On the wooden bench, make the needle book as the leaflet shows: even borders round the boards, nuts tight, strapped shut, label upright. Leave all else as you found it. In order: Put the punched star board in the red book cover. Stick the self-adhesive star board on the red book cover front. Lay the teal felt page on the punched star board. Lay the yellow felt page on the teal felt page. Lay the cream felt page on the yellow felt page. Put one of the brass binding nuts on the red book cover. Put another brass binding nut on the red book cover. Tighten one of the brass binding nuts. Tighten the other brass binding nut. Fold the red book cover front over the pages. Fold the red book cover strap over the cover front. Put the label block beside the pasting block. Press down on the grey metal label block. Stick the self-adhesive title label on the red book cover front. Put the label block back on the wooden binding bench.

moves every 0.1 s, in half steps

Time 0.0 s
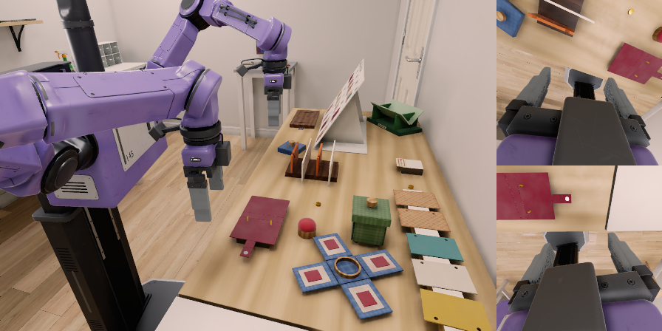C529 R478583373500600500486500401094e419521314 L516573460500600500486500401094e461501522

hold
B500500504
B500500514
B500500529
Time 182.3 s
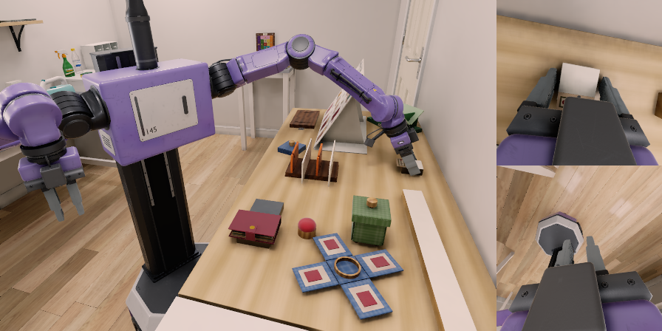C529 R405589378500600500414500449026e327561394 L628622466547587483467500406076e544537523

L499500502500502500460
L500500500500500500460
L500500500500500500490
L500500500500500500490
L500500500500500500490
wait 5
L500488500e498496508
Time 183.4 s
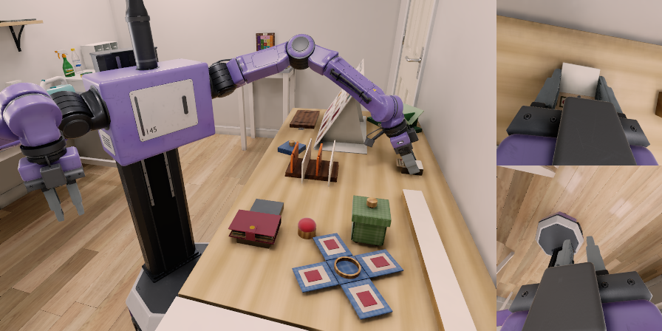C529 R405589378500600500414500449026e327561394 L628622466547587483466500406060e544537523

L500472500e498492512
L494448494e493478517
L481428485e489466517
L451424464e483450506
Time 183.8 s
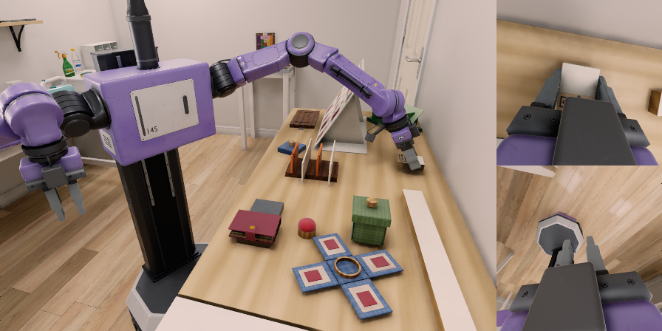C529 R405589378499600500414499449026e327561394 L627616466547587483466500406060e543534525

L426436443e478442495
L409456429e476440478
L401474423501498498500e475444466
L395486422
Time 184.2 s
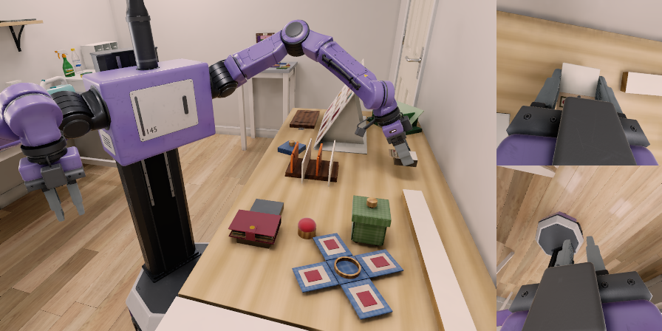C529 R405589378499600500414499449026e327561394 L614608455547587483466500406060e539525523

L395492422
L395492422
L395494422e469464440
L394492423e468468441
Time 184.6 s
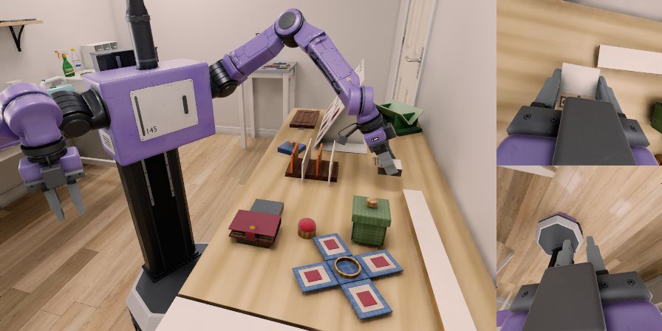C529 R405589378499600500414499449026e327561394 L598608443548587484467501406060e534517513

L393494425e465470440
L389492432e459468441
L384494441498498499500e454468443
L378494451e450466450
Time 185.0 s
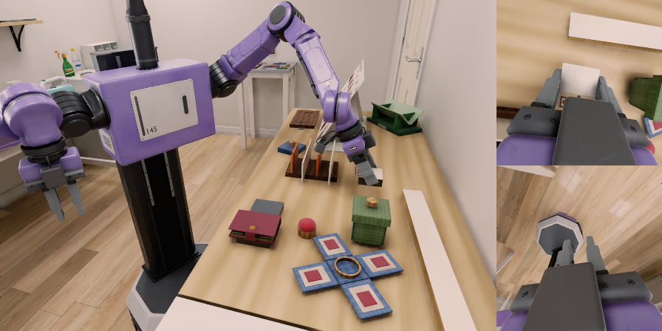C529 R405589378499600500414499449026e327561394 L577607429548586484467501405060e527511503

L375494461
L375492470
L373492478
L373492483e439468466
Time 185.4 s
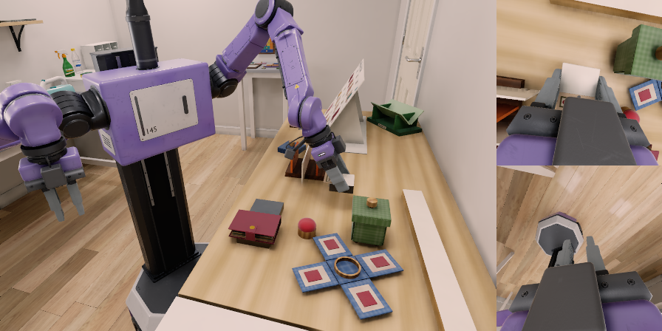C529 R405589378499600500414499449026e327561394 L556607423548586484468500405060e517505495

L371494486e439474469
L371494486500498500500e438478468
L371494486
L372496484
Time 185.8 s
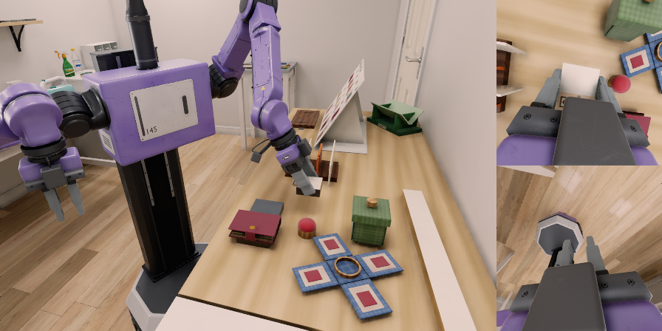C529 R405589378499600500414499449026e327561394 L534606420548586484469500405060e506500489

L373498485e434488466
L387502486
L407506490
L439514494
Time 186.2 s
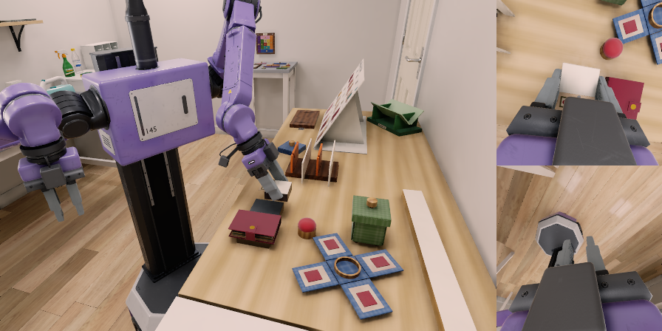C529 R405589378500600500414500449026e327561394 L514607418548586484469500405060e495499484

L465518497
L483514498
hold
hold
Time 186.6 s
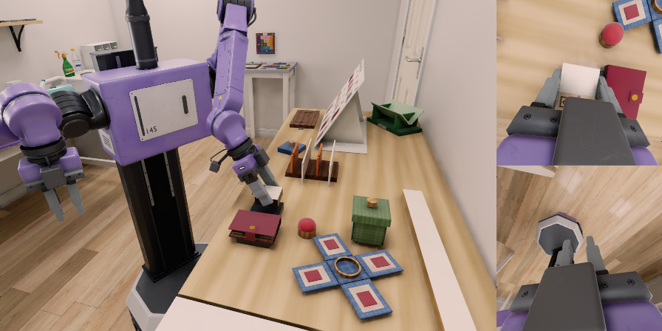C529 R405589378500600500414500449026e327561394 L510610417548586484469500405060e492500481

hold
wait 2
L499504502
L499514502
L498522504
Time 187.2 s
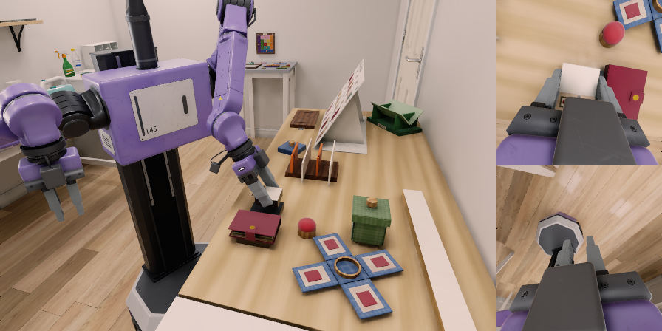C529 R405589378500600500414500449026e327561394 L510611417548586484469500405060e492500480

L499524502
L498522504e501514485
L499518502e502512488
L499510502
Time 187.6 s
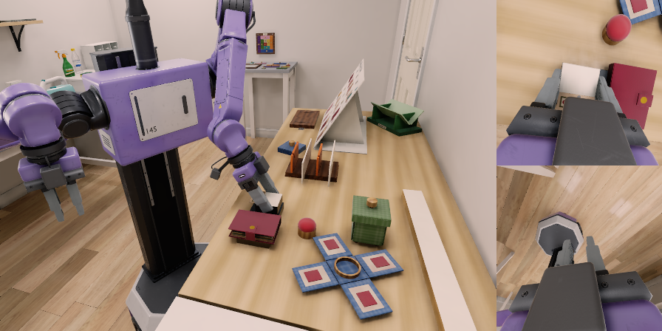C529 R405589378500600500414500449026e327561394 L510616417548586484469500405060e491502477

L499506502
hold
hold
hold
L499496502
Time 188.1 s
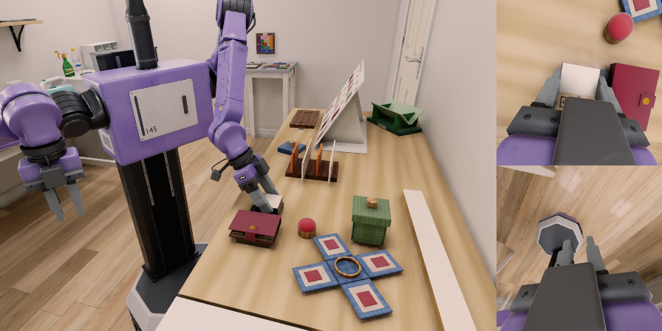C529 R405589378500600500414500449026e327561394 L510617417548586484469500405060e491503477

hold
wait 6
L499496502500500500510
L499500502500500500507
hold
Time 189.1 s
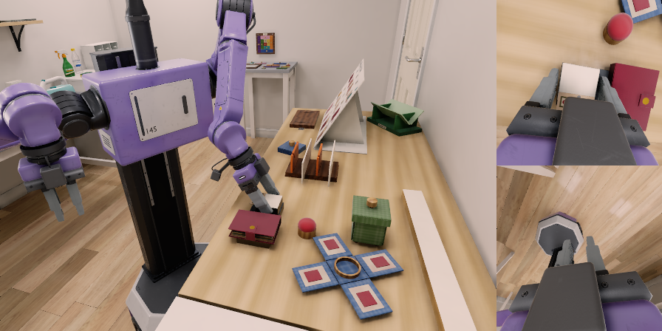C529 R405589378500600500414500449026e327561394 L510617417548586484469500405068e491503477

hold
hold
L500500500
hold
hold
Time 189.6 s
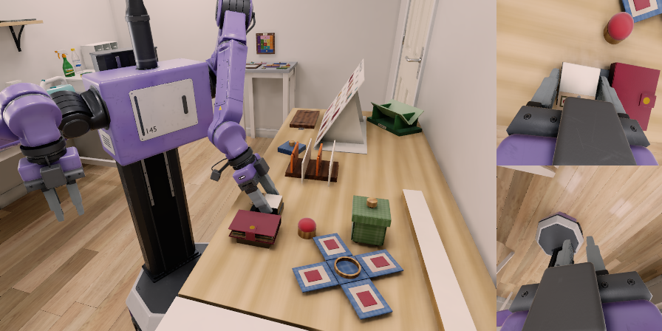C529 R405589378500600500414500449026e327561394 L510617417548586484469500405067e491503477

L500490500
L500480500
L500470500
L500466500
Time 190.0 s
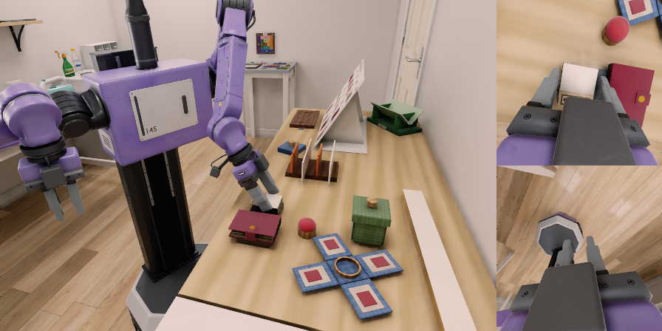C529 R404589378500600500414500449026e327561394 L510613417548586484469500405067e491501478

L500474500
L500486500
hold
hold
hold
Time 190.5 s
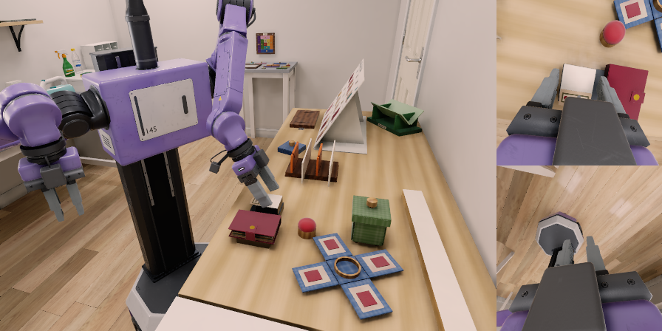C529 R404589378500600500414500449026e327561394 L510611417548586484469500405067e492500480

R518498508501498498481 L499488502504504497466
R539494517504494497500 L496476503508508493500
R566488525507488495500 L493474505517518486500e497496505
R586484534508484493500 L492480507525528479500
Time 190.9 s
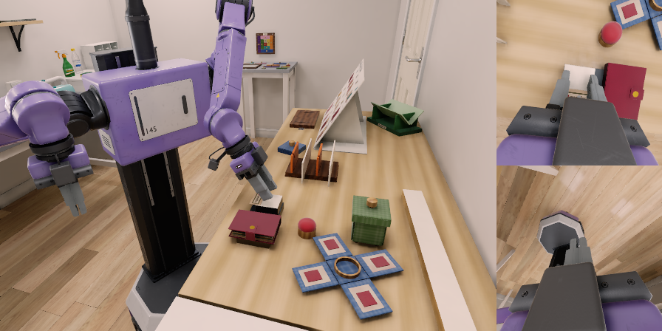C529 R410589380501600502416501446003e329555391 L509608418550585486465505407033e491499481

R608484541509480491500 L488488509532538474500
R623484547510478490500 L488494509537542470500
R631486549511476488500 L485496510541544468500e490514476
R633488553513476489500e612414466 L485496510541546468500e496518475
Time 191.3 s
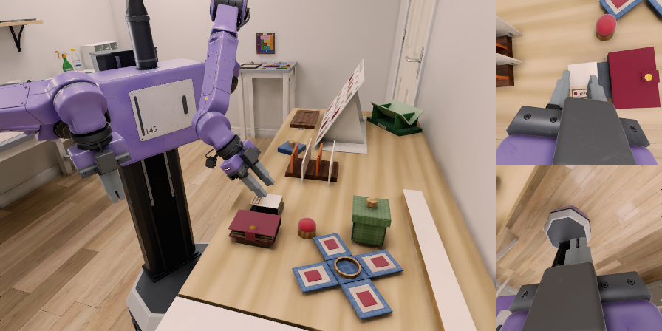C529 R429586387504600508423508436003e343535384 L507606419561578490447531421033e488500479

R635492554513476489500e618434469 L484496509541546468500e499520477
R637496554514476487500e622452473 L484496507541546468500e501520478
R635498554514476487500e623464479 L483496506541546468500e504522477
R632498554514476487500e625476484 L483496506541546468500e511526476
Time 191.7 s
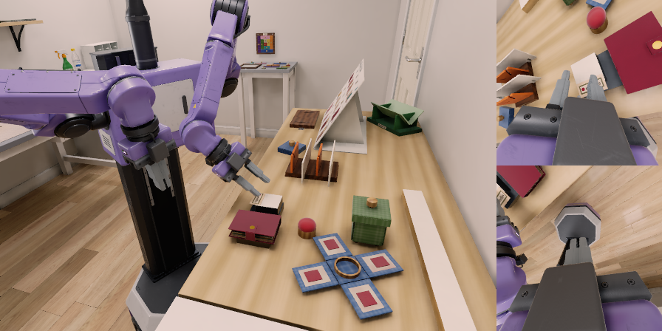C529 R452585396508598516434517427003e364525379 L504606421572568489437558448033e488504475

R632500554514476487500e625488489 L483496506541546468500e508526477
R635502554512476486500e625500496 L483496506541546468500e513528477
R632510554512474486500e626512499 L482498504541546468500e503524479
R630520553513474489500e625524505 L482498504541546468500e504524480
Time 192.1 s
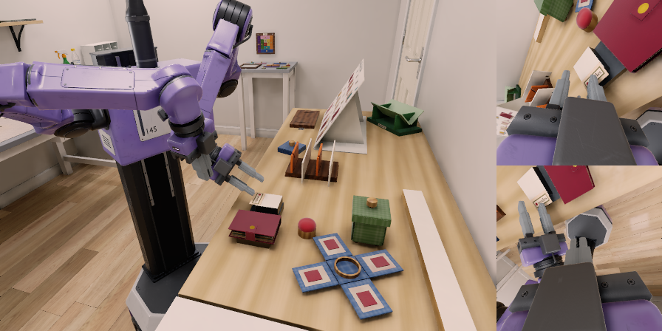C529 R474585405511596525446527420003e386523378 L501605422581557483441579482033e490508471

R627532551513474489500e621536507 L483500502534542471500e506524481
R623544550513476489500e619548513 L485502503529534477500e507522483
R619556549514476487500e612558516 L490506501520524484500e506520485
R612566545513478489500e607566522 L495510502513514489500e508520486
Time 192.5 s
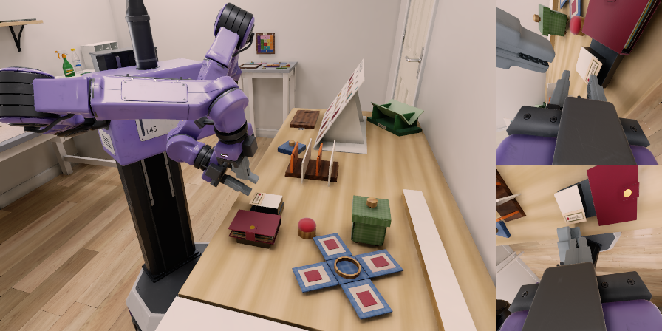C529 R495592414511593534460535415003e407530380 L499605422584548475453588510033e491512468

R595566539510480490500e589566524 L497510501507508495500
R577562531508484490500 L499506502
R550550521
R527540513503494495500
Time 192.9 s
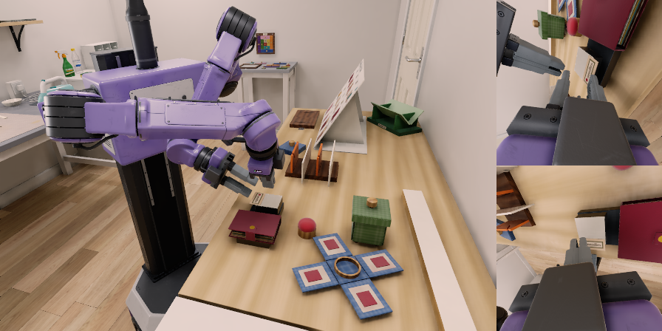C529 R509603419512591540471542414003e421540384 L498607422584547473455588514033e492513467

R511524504
hold
hold
hold
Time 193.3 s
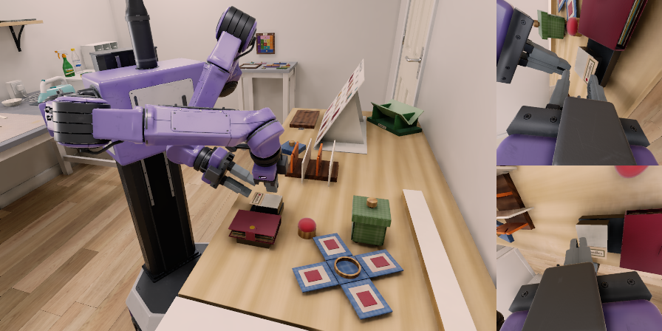C529 R511606420513591540472542414003e422542385 L498607422584547473455588514033e492513467

hold
R500510500500502500500 L500508500e503510495
R500522500 L499516502499502497500e508520490
R500530500500502500500 L502522501e514526487
R500528500 L502522501e516524488
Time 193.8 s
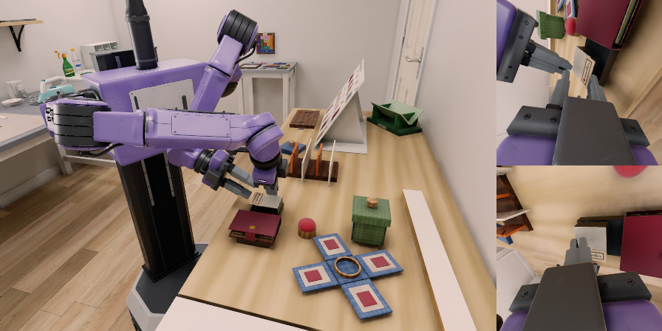C529 R511609420513591540471542414003e422544385 L498609422584546473456589514033e493516466

R500522500 L505516498e516518493
R500518500 L508512498
R500514500 L511506497
R500512500 L511502497
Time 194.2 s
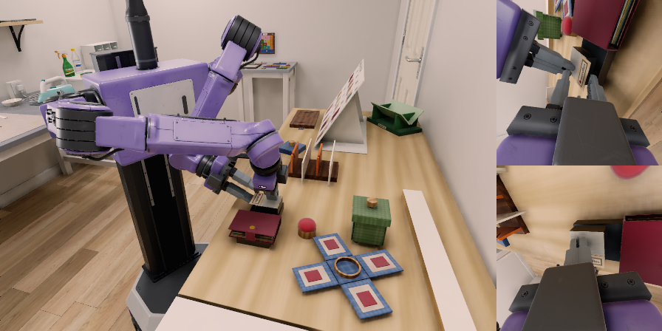C529 R511612420513591540471542414003e422546385 L499611422584546472456589514033e495519465

R500510500 L508500498
R500512500 L505500498
hold
hold
hold
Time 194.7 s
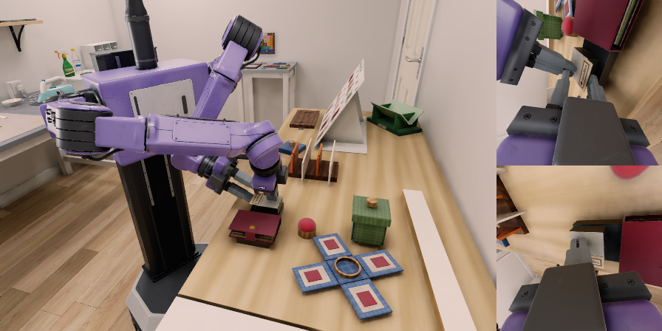C529 R511612420514590540472543414003e422546384 L500611422584546472456589514033e496519465

hold
hold
L503500499
hold
hold
L503500499500500500467
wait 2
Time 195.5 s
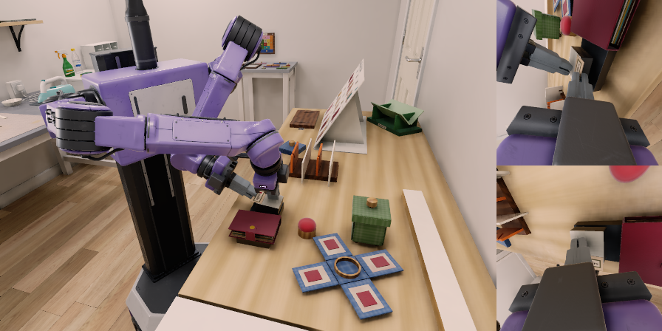C529 R511612419514590540472543414003e422546385 L500611422584546472456589514002e496519465

R494520503 L506496497500500500500
hold
hold
hold
R498494504
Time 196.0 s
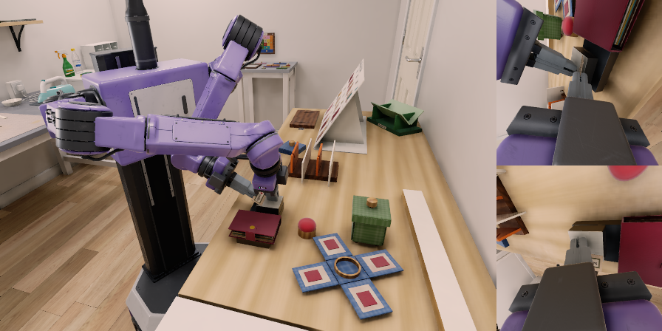C529 R511612419514591540472542414003e422546384 L501611422584546473456589515001e496518465

R496476500
R488452480
R478438453 L503500499
R467446423497500501500e458480477 L503488499
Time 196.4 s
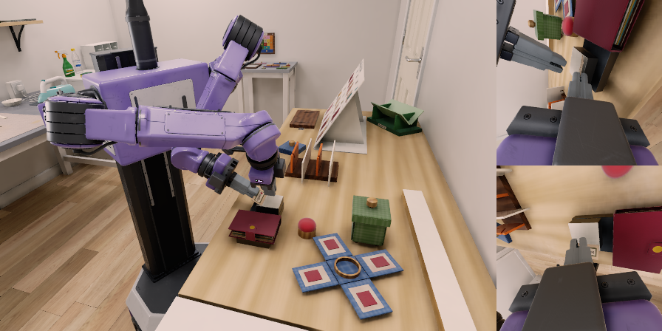C529 R508605415513591540471542414003e420542384 L501611422584546473456589515001e496518465

R456460401e447488471 L503476495
R450474388496500503500e447496471 L506464473
R444482382496500503500e446498473 L510460448
R445486381495500502500e449502477 L516468417
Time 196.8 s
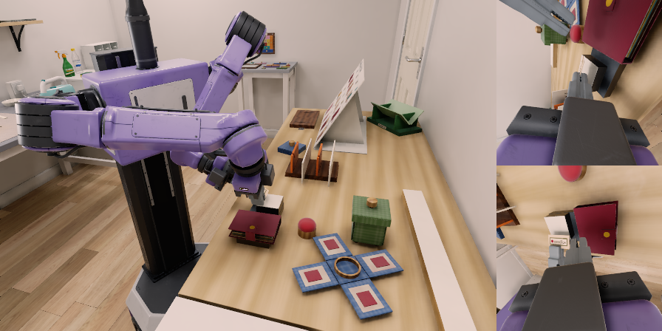C529 R500600396513592538471540413003e411541379 L502605416584547473456588515001e498516467

R446488379 L521480395
R446488379496500503500 L520494392e507546474
R446490379496500503500 L518500405e504546472
R445488381496500503500 L512508432e501540478
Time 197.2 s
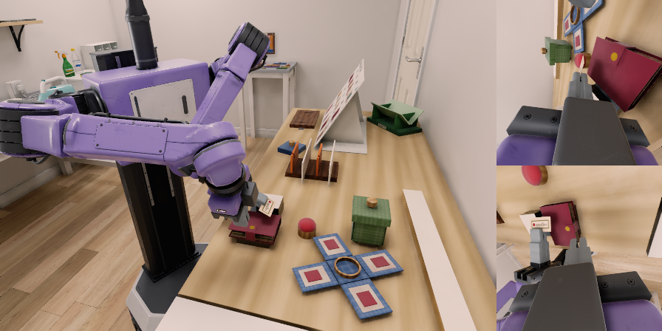C529 R491598375512592536471538412003e403541375 L505604399584547473456588515001e500523464

R445488381495500502500 L508512456e498530483
R444488382
R447488384495498502500
R452490396 L501502498
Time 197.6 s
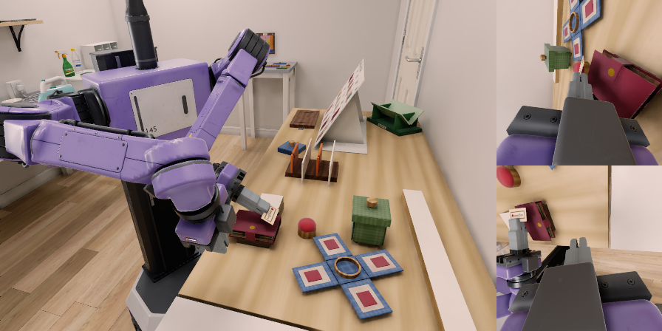C529 R482596357512593534471536412003e400542374 L506605395584547473456588515001e500526462

R461492413496500503500
R471494436
R480496457497500501500
R489496478
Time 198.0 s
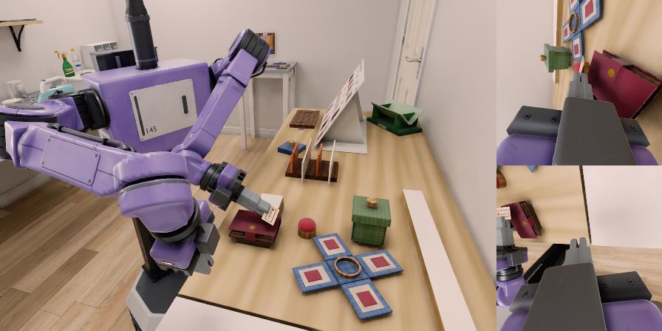C529 R476595344511594533471535411003e402543375 L506605395584547473456588515001e500526462

R494498490
hold
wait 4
L497500501
hold
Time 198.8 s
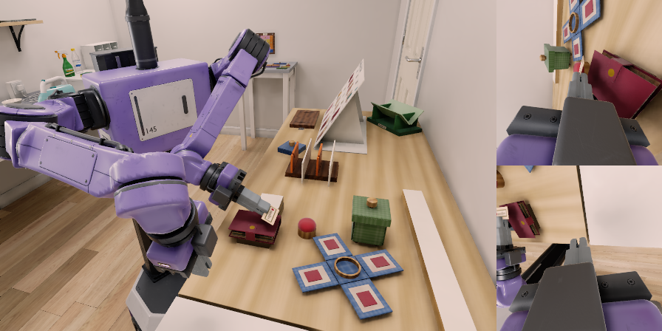C529 R476595343511594533471534411003e402543375 L506605395584547473456588515001e500526462

hold
hold
L499508502500498500500
L499516502
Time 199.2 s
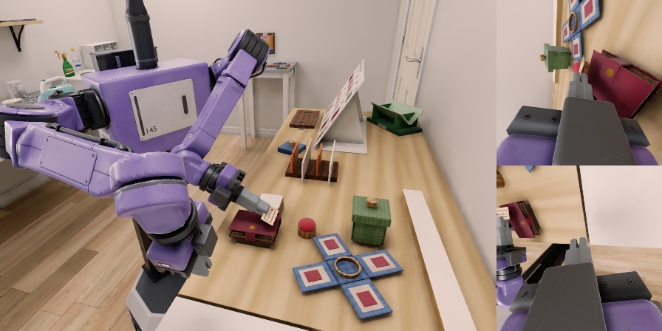C529 R476595343511594533471534411003e402543375 L506606395584547473456588514001e499527462

L500520500500498500500
L500520500500498500500
L500516500
L499512502
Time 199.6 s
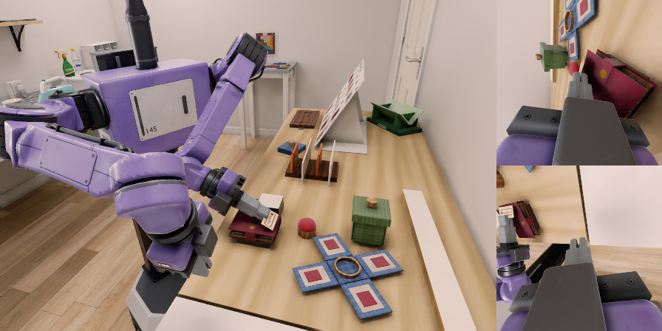C529 R476595343511594533471534411003e402543375 L506609395585547474456589514001e498529460

hold
hold
hold
L500502500499500502512
L503502499500500504500
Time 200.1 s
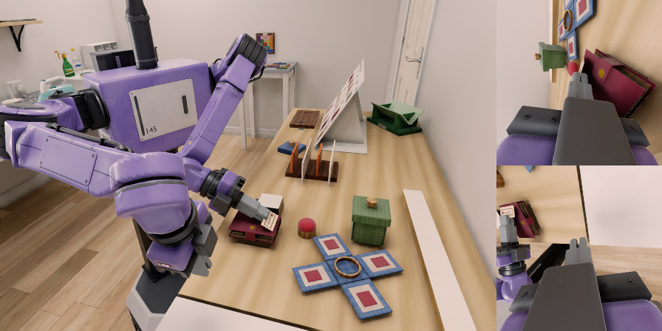C529 R476595343511594533471534411003e402543375 L506610395584547474455588514011e498529460

L503502499505500516500
L502502501510500528500e549500522
L500504500513500539500
L500504500513500543500
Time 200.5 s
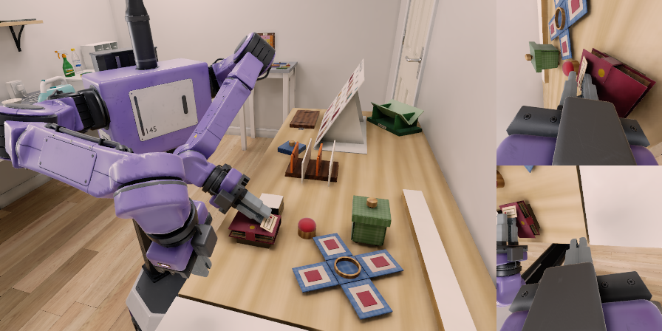C529 R476595343511594533471534411003e402543375 L506610395577559476444581518013e504529463

L500504500512500545500
L498504499513500546500e561516534
L497504501514500544500
L499504502514500544500
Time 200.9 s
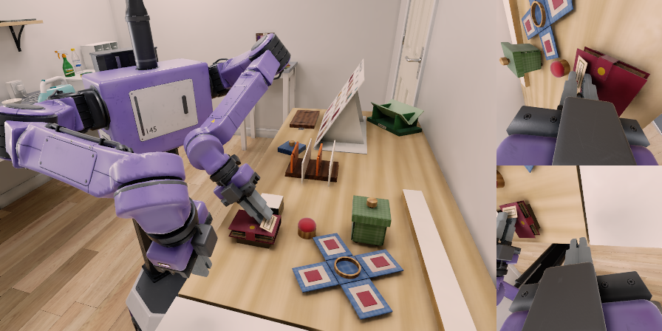C529 R476595343511594533471534411003e402543375 L505611395559579482425561523013e515531468

L499506502513500543500
L500506500512500545500
L497506501513500546500e540536522
L497506501514500544500
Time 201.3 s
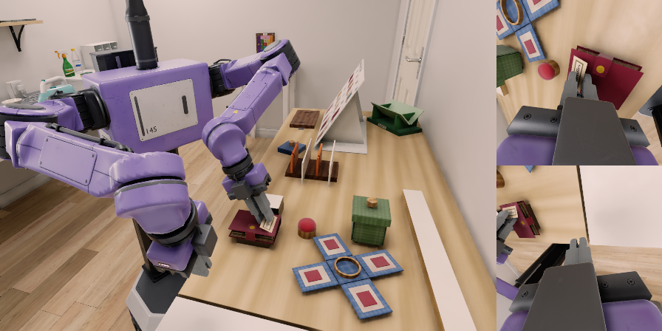C529 R476595343511594533471534411003e402543375 L505612395536593489411537527013e522535473

L497506501514500542500
L499506502512500541500
L499506502510500535500
L497506501509500533500
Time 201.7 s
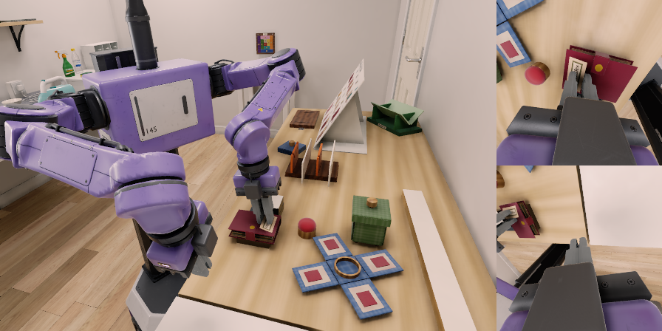C529 R476595343511594533471534411003e402543375 L505613395512599496405513529013e526541475

L500506500507500524500
L500508500505500516500
L500510500502500508500
L500512500
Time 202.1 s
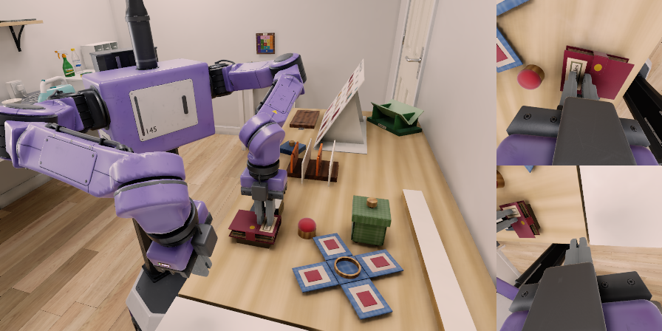C529 R476595343511594533471534411003e402543375 L505614395500600500404500529013e527544475

hold
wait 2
L500502500
L504494502
L512492507e509500509
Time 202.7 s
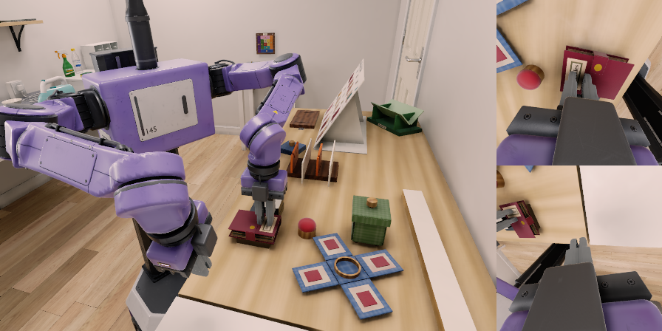C529 R476595343511594533471534411003e402543375 L505614395500600500404500529013e527544475

L520492513500500500500e515504515
L517502511
L510512508
L504514502
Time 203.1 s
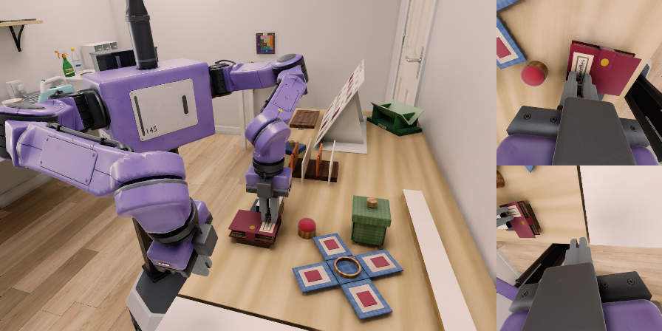C529 R476595343511594532471534411003e402543375 L507613397500600500404500529013e529544477

hold
L500500500
L499492497
L492488473
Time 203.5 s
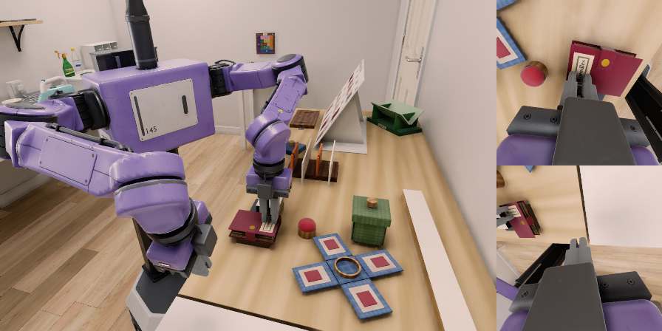C529 R476595343511594533471534411003e402543375 L507614397500600500404500530013e529544477

L484490450
L482502454
L489516474
L499518490
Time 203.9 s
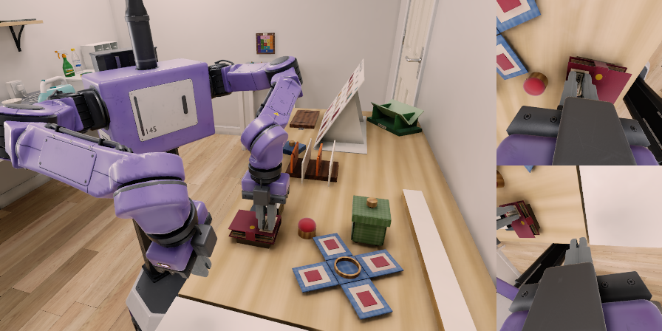C529 R476595343511594533471534411003e402543375 L505613391500600500404500530013e524545471

L501508498
L503496499
L502482501
L496458511e510482515
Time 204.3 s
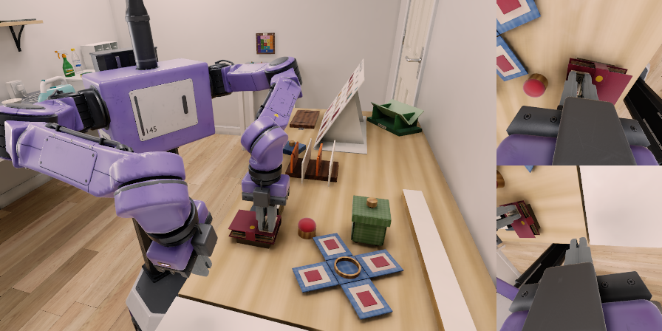C529 R476595343511594533471534411003e402543375 L505613390500600500404500529013e523545471

L491438520
L490448522
hold
hold
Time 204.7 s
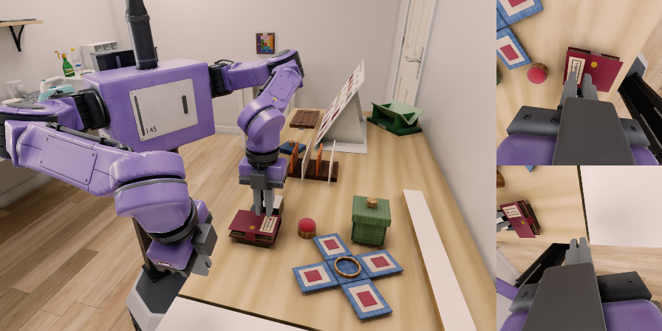C529 R476595343511594532471534411003e402543375 L504605393500600499404500529013e525541474

hold
hold
hold
R507500516496500498540e489500496 L506496519500494500500
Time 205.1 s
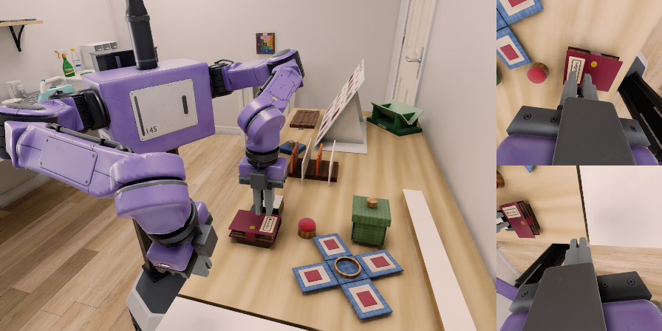C529 R476595343511594533471534411003e402543375 L504605393500600500404500529013e525541474

R516502534494502494540e474498490 L512494536500488500500
R527504556490502492540 L521490562500478500500
R534504576485502490533 L525486582500470500500
R541506591483504486500 L530482603500464500500e550470591
